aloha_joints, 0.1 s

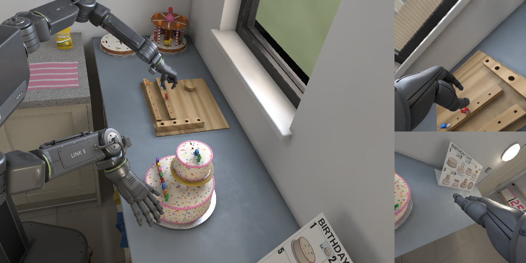R joints 110 39 -122 111 60 -73 105, 545 -178 1131, 0 0 -100, 90 -43 0, 26, tips 58 74 72, 27 109 92, 5 116 97, -17 109 93, -38 93 80. L joints 96 80 -122 92 54 -37 59, 508 517 1029, 1 0 -100, -91 -41 -1, 10, tips 12 -23 105, 13 -56 105, 5 -36 62, -8 -34 56, -18 -33 50. Torso joints 882. Base. Camera 678 -719 1909, -1 75 -67, 98 12 12
[1.678, 1.404, -2.133, 1.602, 0.946, -0.643, 1.038, 0.13, 0.012, -0.023, 0.105, 0.013, -0.056, 0.105, 0.005, -0.036, 0.062, -0.008, -0.034, 0.056, -0.018, -0.033, 0.050, 1.927, 0.683, -2.125, 1.943, 1.041, -1.274, 1.832, 0.33, 0.058, 0.074, 0.072, 0.027, 0.109, 0.092, 0.005, 0.116, 0.097, -0.017, 0.109, 0.093, -0.038, 0.093, 0.080, 0.882, 0.000, 0.000, 0.000]

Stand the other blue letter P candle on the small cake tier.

[1.632, 1.452, -2.150, 1.430, 1.165, -0.490, 0.748, 0.13, 0.012, -0.022, 0.104, 0.013, -0.056, 0.105, 0.005, -0.036, 0.061, -0.008, -0.034, 0.055, -0.017, -0.033, 0.050, 1.926, 0.683, -2.125, 1.942, 1.041, -1.274, 1.832, 0.33, 0.058, 0.074, 0.072, 0.027, 0.109, 0.092, 0.004, 0.116, 0.098, -0.017, 0.109, 0.093, -0.038, 0.092, 0.080, 0.882, 0.000, 0.000, 0.000]
